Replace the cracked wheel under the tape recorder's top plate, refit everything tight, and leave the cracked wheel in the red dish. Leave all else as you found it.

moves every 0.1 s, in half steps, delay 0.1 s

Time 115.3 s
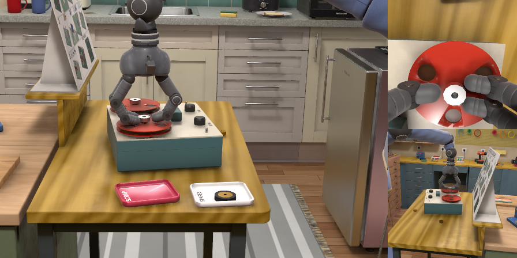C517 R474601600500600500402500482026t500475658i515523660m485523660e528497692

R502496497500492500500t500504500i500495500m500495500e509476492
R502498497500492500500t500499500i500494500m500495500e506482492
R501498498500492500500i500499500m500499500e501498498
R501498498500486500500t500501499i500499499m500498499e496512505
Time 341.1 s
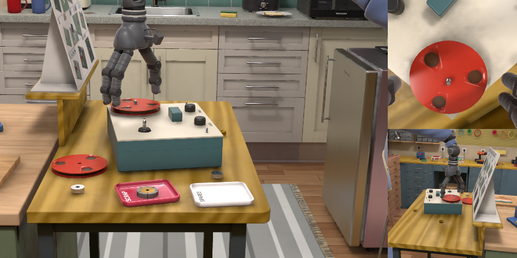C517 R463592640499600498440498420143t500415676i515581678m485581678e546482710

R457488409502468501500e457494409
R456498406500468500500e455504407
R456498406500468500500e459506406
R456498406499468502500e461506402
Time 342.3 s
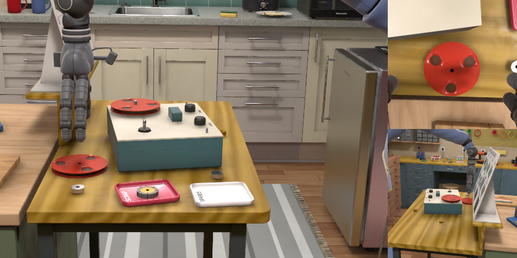C517 R438600589501600499503499400149t500413676i515585678m485585678e525486656

R503544500
R503522500
hold
R502498497500500500500
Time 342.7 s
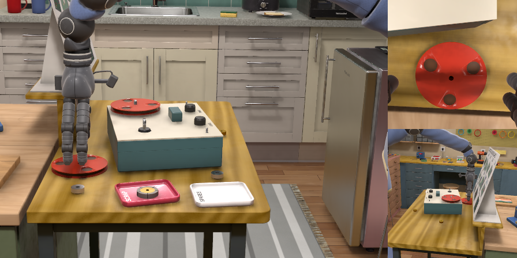C517 R438611589500600499504499400149t500413676i515585678m485585678e522492658

hold
hold
R498514499t500506500i500495500m500495500
R496528499
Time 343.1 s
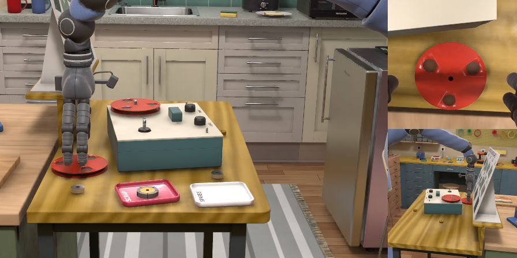C517 R438611589500600499504499400149t500413676i515585678m485585678e522492658

R497538498i500495500m500495500
R498534496t500502501i500499500m500499500
R500526497t500505502i500497501m500497501
R501518498t500499501i500499500m500499500e494514495
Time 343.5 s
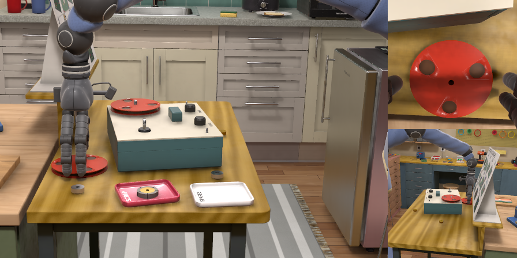C517 R437618589500600499504499400138t500419676i515579678m485579678e520497658

Rt500503501i500496501m500496501
R504500498t500500499i500499500m500499500
Rt500499499i500501499m500501499
R501500498i500502499m500502499
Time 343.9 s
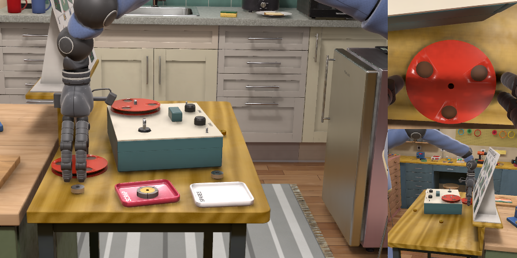C517 R437620589500600499504499400133t500421677i515577679m485577679e520498657

hold
hold
Rt500506500i500495500m500495500
hold
Ri500495500m500495500
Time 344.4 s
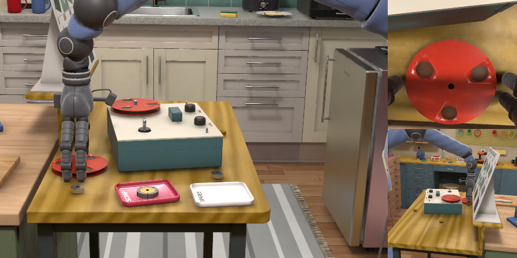C517 R437621589500600499504499400135t500420677i515577678m485577678e520498657

Ri500495500m500495500
Rt500503500i500495500m500495500
Rt500503500i500495500m500495500
Rt500504500i500494500m500494500
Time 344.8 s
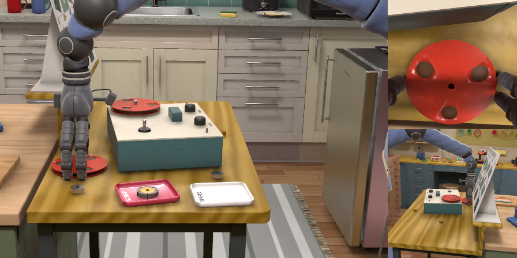C517 R437621589500600499504499400124t500425676i515571678m485571678e520498657

Rt500504500i500494500m500494500
Rt500500501i500499500m500499500
Rt500504501i500497501m500497501
Rt500509502i500494501m500494501
Rt500512501i500491501m500491501
hold
Rt500512501i500490501m500490501
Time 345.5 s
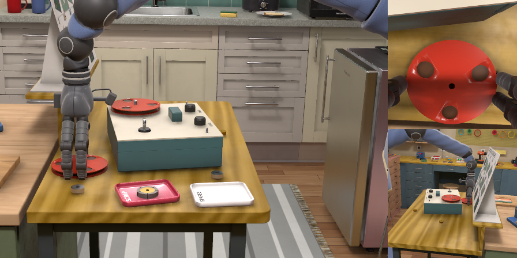C517 R437621589500600499504499400118t500427677i515568678m485568678e520498657

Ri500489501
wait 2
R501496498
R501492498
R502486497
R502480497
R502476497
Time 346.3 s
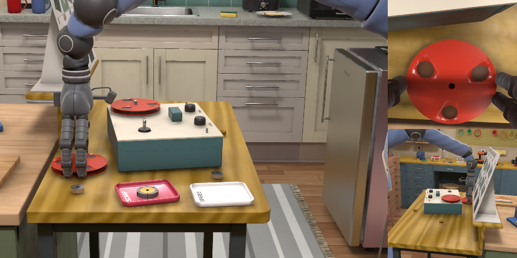C517 R437619589500600499504499400117t500427677i515567678m485567678e520497658

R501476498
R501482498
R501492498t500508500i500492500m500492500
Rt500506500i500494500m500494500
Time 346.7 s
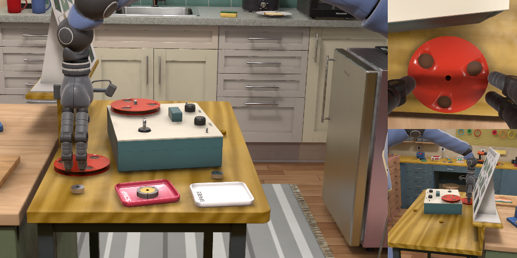C517 R437616589500600499504499400098t500438678i515558679m485558679e521495658

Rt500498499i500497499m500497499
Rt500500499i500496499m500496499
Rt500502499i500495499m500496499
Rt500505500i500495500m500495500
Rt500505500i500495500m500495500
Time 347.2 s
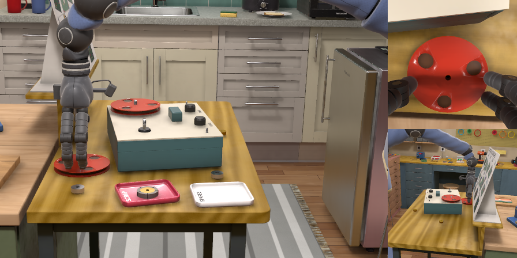C517 R437616589500600499504499400089t500441677i515552678m485552678e521495657

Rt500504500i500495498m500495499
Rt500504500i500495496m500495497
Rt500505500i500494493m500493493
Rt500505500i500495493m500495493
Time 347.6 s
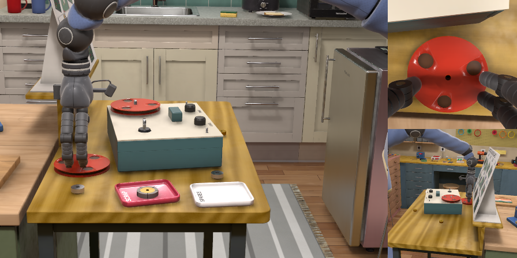C517 R437616589500600499504499400077t500446677i515545676m485546677e521495657

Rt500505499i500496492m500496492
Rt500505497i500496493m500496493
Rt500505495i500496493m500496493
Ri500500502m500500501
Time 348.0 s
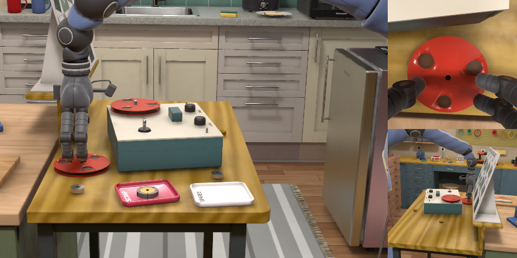C517 R437616589500600499504499400063t500452676i515538666m485539667e521495657

R501494498t500491503i500517514m500511511
R501490498t500481505i500520513m500521513
R501490498t500475504i500523508m500525509
R502492497t500475501i500527503m500531504
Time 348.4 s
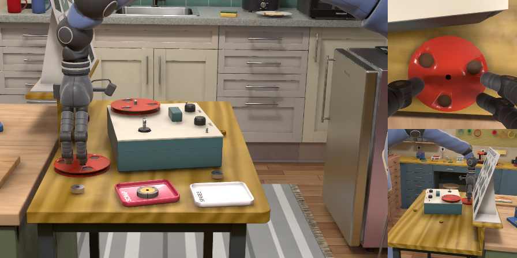C517 R437615589500600499504499400081t500446676i515551676m485548675e521495657

Rt500482499i500523501
hold
R501498498t500495499i500505499m500504499
Rt500498500
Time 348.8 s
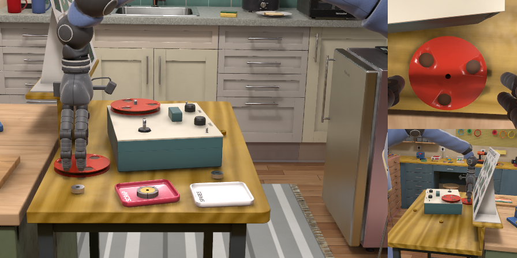C517 R437614589500600499504499400134t500421677i515578679m485578679e521495657

hold
hold
hold
R508514503t500504500i500497500m500497500
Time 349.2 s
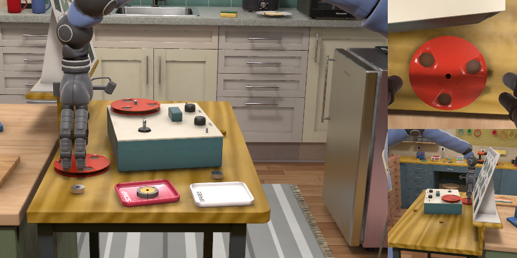C517 R437614589500600499504499400137t500419676i515579678m485579678e521495657

R511530509t500504501i500498501m500498501
R510534507t500507501i500495501m500495501
R503524502t500501500i500499500m500498500
R504512498t500503501i500496501m500496501
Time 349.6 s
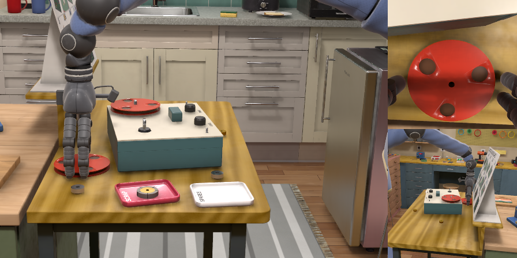C517 R438620591500600499504499400128t500425677i515575679m485575679e520497660

Rt500507501i500494501m500494501
Rt500509501i500492501m500493501
Rt500498499i500502499m500502499
R501504498t500495499m500505499
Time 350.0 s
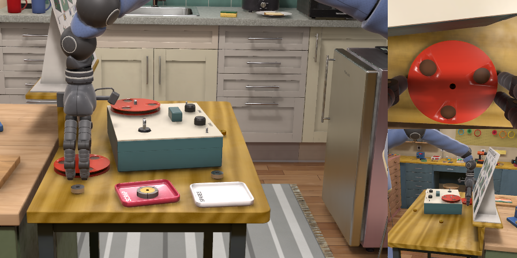C517 R438620591500600499504499400121t500428677i515571679m485571679e520498660

Rt500496499i500499499m500500499
Rm500497500
Rt500501500i500495500m500496500
Ri500495500m500495500
Ri500494500m500495500
Ri500494500m500495500
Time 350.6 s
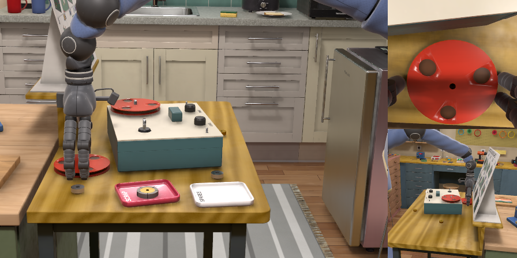C517 R438621591500600499504499400126t500423676i515571678m485572678e520498660

Ri500494500m500494500
Ri500493500m500494500
Rm500494500
Ri500498501m500493501
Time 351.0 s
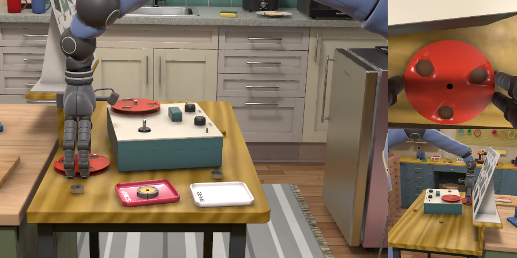C517 R438621591500600499504499400121t500423676i515566677m485567677e520498660

Rm500493501
hold
Rt500508501i500495501m500497501
Rt500512502i500492501m500494501
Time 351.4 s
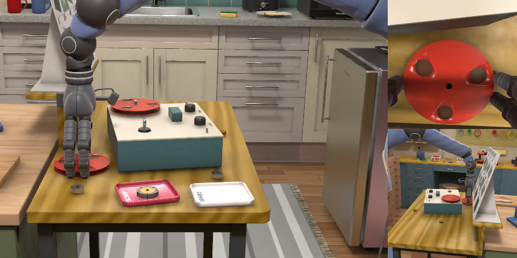C517 R438621591500600498504498400118t500424676i515566678m485565678e520498660

Rt500516502i500489501m500491501
Rt500514502
Rt500514501i500489500m500490500
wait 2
R503498500
R503496500
R501492498
R501488498
R502484497
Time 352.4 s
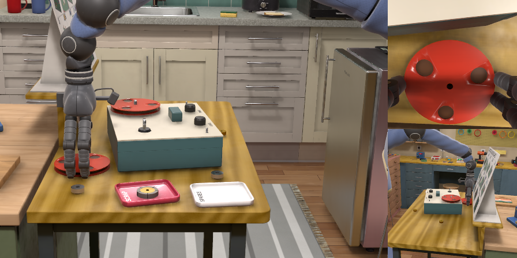C517 R438620591500600499504499400117t500426676i515565678m485565678e520498660

R504482498
R501480498
R501482498
R501488498
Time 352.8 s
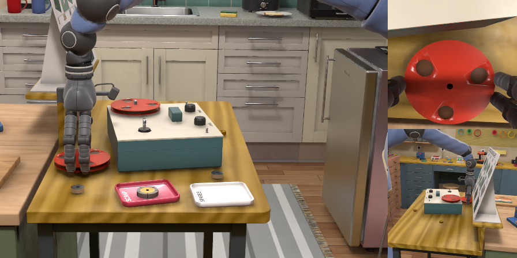C517 R438617591500600499504499400117t500426676i515565678m485565678e521496660

hold
R501496498
hold
R502492497
R502472497
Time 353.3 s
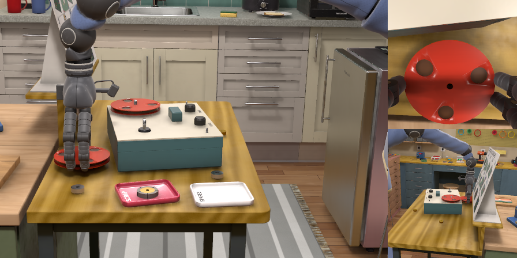C517 R438616591500600499504499400117t500426676i515565678m485565678e521496660

R501448498e510474487
R501418498e518458483
R507400498500496500500e524450485
R526396502500478500500e534438496
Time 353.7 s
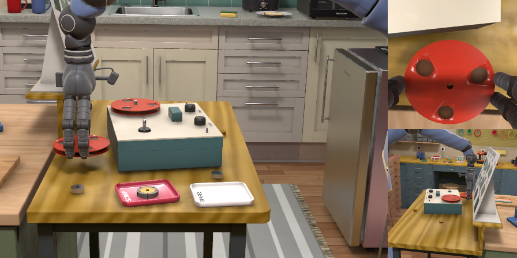C517 R438607591500600499504499400117t500426676i515565678m485565678e524490659

R550410511501456498500e543430513
R578440517501446498500e546434535
R598470520501444498500e544446554
R605492520500444497500e543458558
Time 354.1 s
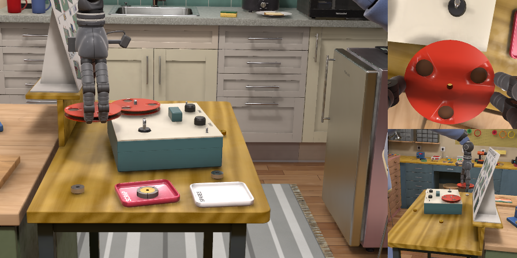C517 R448589593500600499530499404117t500426676i515565678m485565678e533475663

R601498520500444497500e540464553
R586504516500444497500e532470540
R568506510501446498500e525476527
R544514506501456498500e513490513
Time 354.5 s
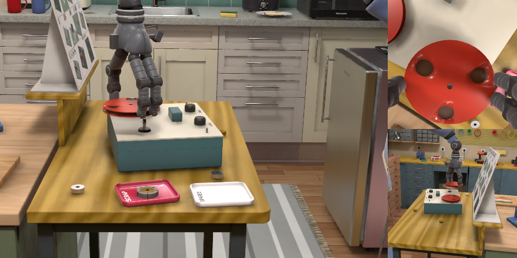C517 R468588598500600499565499424117t500426676i515565678m485565678e542465675

R523516503500470497500e504500505
R510510500500484497500
R504502498
hold
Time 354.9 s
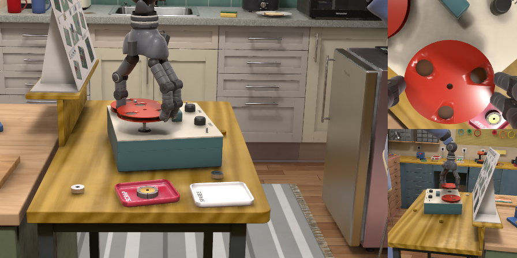C517 R474591599501600499581499442117t500426676i515565678m485565678e545463676

hold
hold
R501502498
R501506498
R501510498
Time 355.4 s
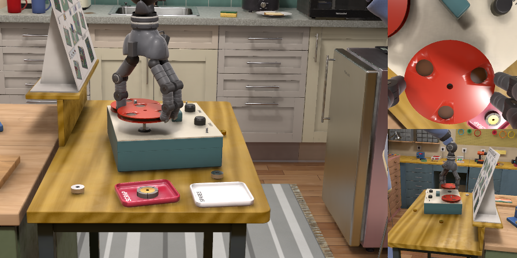C517 R474592599501600499581499442117t500426676i515565678m485565678e544464676

R502508497
R502508497
R502506497
R502508497
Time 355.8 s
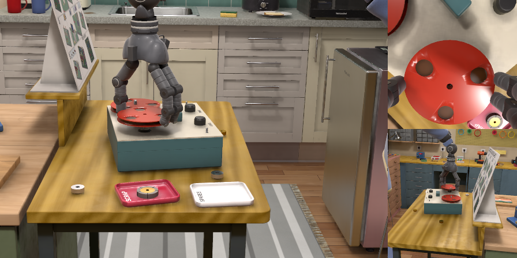C517 R474594599501600499581499442117t500425676i515565678m485564678e543465677

R502508497
R502508497
R504508498
R503508500
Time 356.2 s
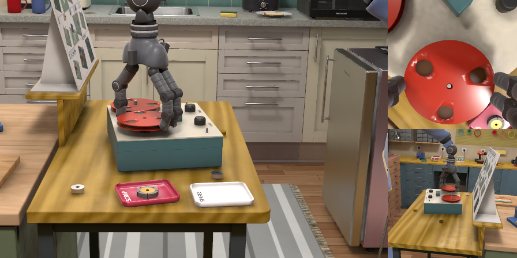C517 R474596599501600499581499442117t500425676i515565678m485564678e542466677

R501508498
R502508497
R502508497
R501506498
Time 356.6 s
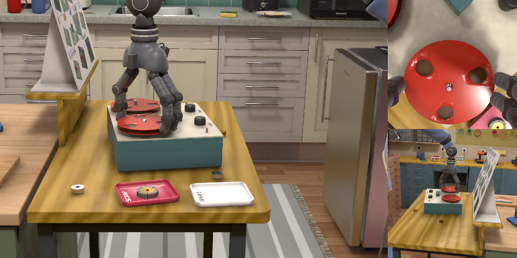C517 R474599599501600499581499442117t500425676i515565678m485564678e541467677

R501508498
hold
R501498498
hold
R501498498
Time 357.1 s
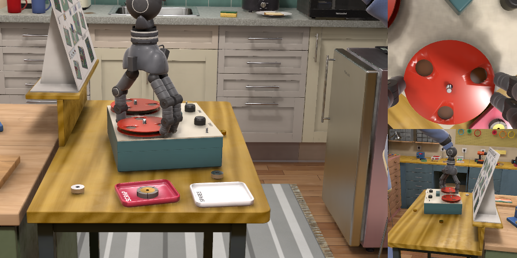C517 R474600599501600499581499442117t500425676i515565678m485564678e541468677

hold
hold
R502496497502500501500t500513502i500491501m500491501
Rt500506501i500496501m500496501
R502496497t500499500i500501500m500501500
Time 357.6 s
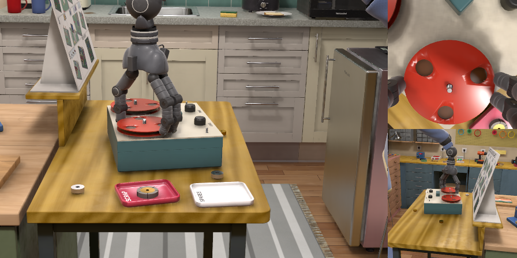C517 R474599599501600500581499442117t500425676i515565678m485564678e541468677

R501494498t500498500i500501500m500501500
R501484498t500497500i500503500m500503500
R502474497t500496500i500504500m500504500
R502464497t500493500i500511500m500511500
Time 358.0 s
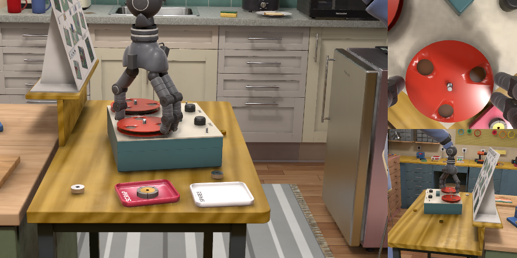C517 R474598599501600500581499442122t500422676i515567678m485567678e541467677

R502464497t500498500m500510500
R501476498t500501500
R501490498502500501500t500503501i500502500
hold
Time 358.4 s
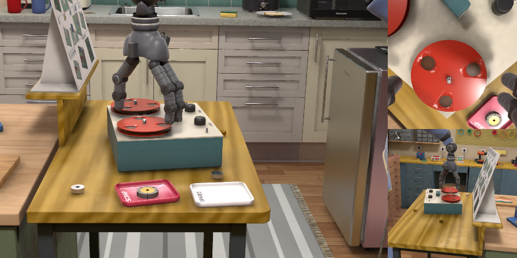C517 R474592599501600500581499442135t500420676i515577678m485577678e544464677

Rt500501500
R501496498t500506500i500495500m500495500
R501482498t500513500i500488500m500488500
R505468496500498500500i500488500m500488500
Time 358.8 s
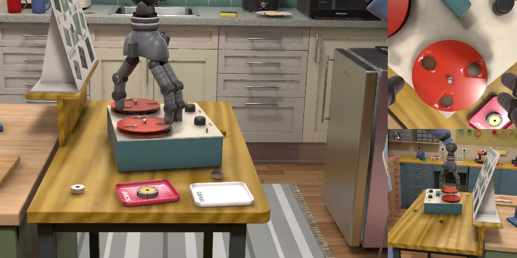C517 R474592599500600500581500442128t500424677i515575678m485575678e544464676

R525464484500486500500t500508500i500488500m500488500e518476496
R546472473500472500500t500504500i500487500m500488500e523472493
R565482464500464500500t500504500i500487500m500488500e523474493
R574492459500462500500t500506500i500488500m500488500e520478493
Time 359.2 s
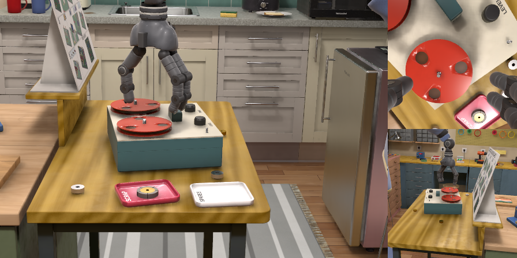C517 R480586596500600500588500453102t500434677i515559678m485559678e548459676

R576496457500462500500t500508500i500488497m500488497e516480492
R577498458500462500500t500509500i500488492m500488493e513482490
R578498457498460499500t500510500i500487487m500487487e514484488
R578498457500460497500t500509500i500488485m500487485
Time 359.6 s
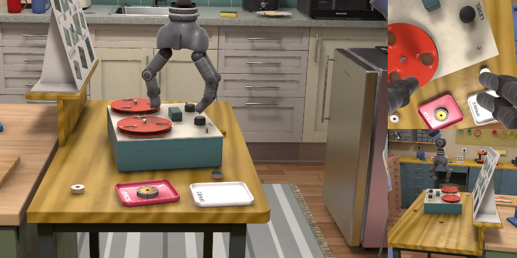C517 R496585587499600500598501480077t500443677i515542673m485543673e553454674

R574508459500460497500t500511494i500489490m500489489
R568520461498462499500t500512489i500497495m500497495
R553546470500462500500t500512485i500498499m500498499e486508479
R539566479500466500500t500512487i500498500m500498500e474520475
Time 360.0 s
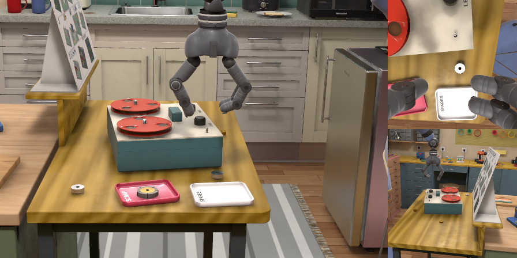C517 R511589579499600500600501508051t500458669i515532660m485532660e555451670

R521578489500478497500t500509492e460534480
R508580493t500500503i500498499m500498499e454544487
R501574498t500494505i500499500m500499500
R504564498t500499499
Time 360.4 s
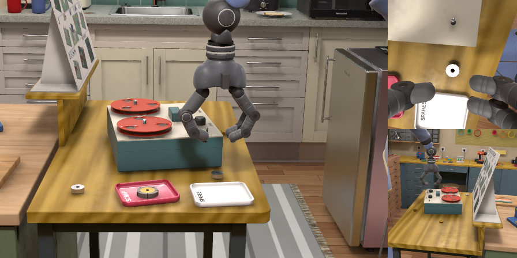C517 R514605578501600500598499521041t500466662i515529660m485529660e548457665

R504548498t500503495
R501534498t500505496
R501516498
Rt500503500
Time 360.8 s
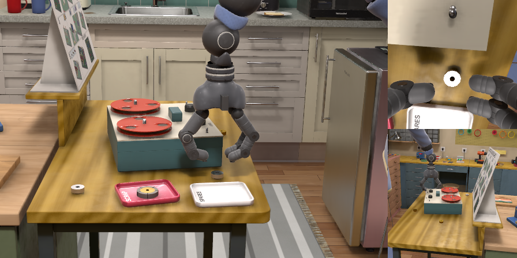C517 R514615578501600500598499521039t500467659i515529660m485529660e542464664

Rt500502500
hold
R500502497t500504500i500496500m500496500
R498514499t500501499i500498499m500499499
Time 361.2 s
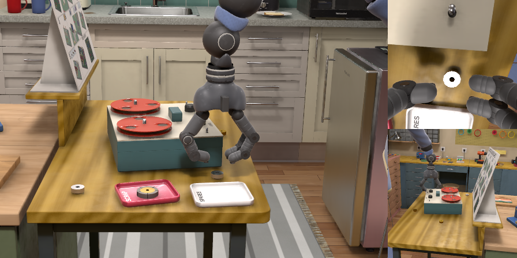C517 R514615578501600500598499521037t500470659i515529660m485529660e541464664

R498528499t500503499i500497499m500497499e485516491
R500536500t500499500i500499500m500499500
R501536498t500501500i500498500m500498500
R503530500t500502501m500499501
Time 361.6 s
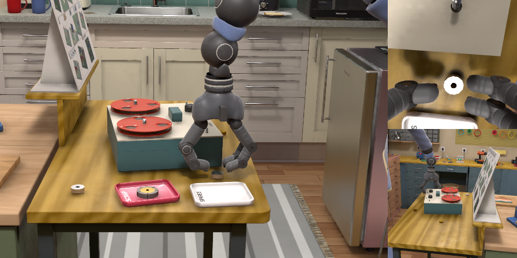C517 R514621578501600500598499521032t500472658i515526660m485526660e539467662

R501518498t500502500m500499500
R501508498
hold
hold
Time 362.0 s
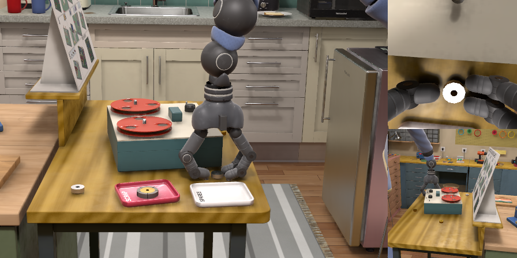C517 R514625578501600500598499521029t500473658i515525660m485525660e536470661

hold
Rt500504500i500496500m500495500
hold
Rt500504500i500496500
Rt500503500i500496500m500495500
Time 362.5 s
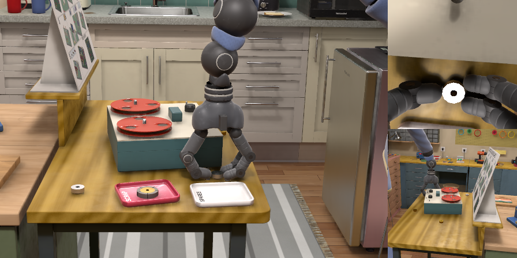C517 R514625578501600500598499521023t500477658i515522660m485521660e536470661

Rt500503500i500496500m500495500
Rt500503500i500496500
Rt500498500i500501500m500495500
Rt500500499i500499500m500500499
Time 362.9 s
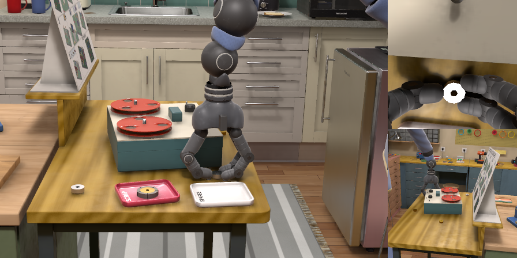C517 R514625578501600500598500521017t500479659i515519660m485517660e536470661

Rt500502498i500498499m500499499
Rt500504498
Rt500503499
hold
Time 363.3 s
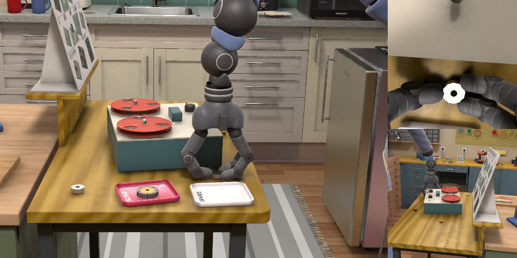C517 R514625578501600500598499521017t500479658i515519660m485517660e536470661

hold
Rt500503499i500497499m500497499
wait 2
R501474498t500505498i500495498m500496498
R501446498500500503500
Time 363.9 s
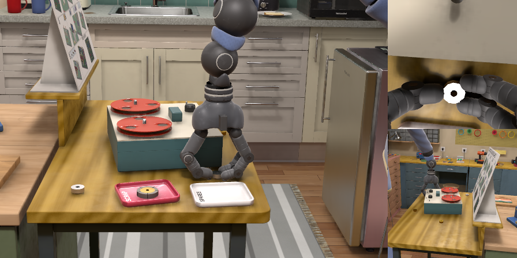C517 R514625578501600500598499521016t500479658i515518660m485516660e536470661

R501416498t500506498i500495498m500495498e542450514
R502400497500496500500i500495498e552442515
R501390496501482498500i500494498e559438515
R497390500501468498500t500506497m500495498e562440515
